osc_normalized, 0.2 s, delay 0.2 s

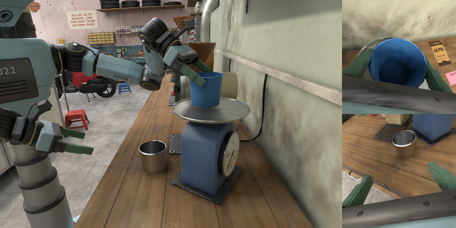R 341 117 159, 15 86 -50, 99 -17 0, 110. L 566 413 331, 75 28 -60, 35 -94 0, 94. Camera 933 -47 442, -71 62 -35, 67 74 -4

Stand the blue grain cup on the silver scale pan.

[0.000, 0.000, 0.000, 0.000, 0.000, 0.000, -1.00, 0.000, 0.001, -0.032, 0.000, 0.000, 0.000, -0.20]
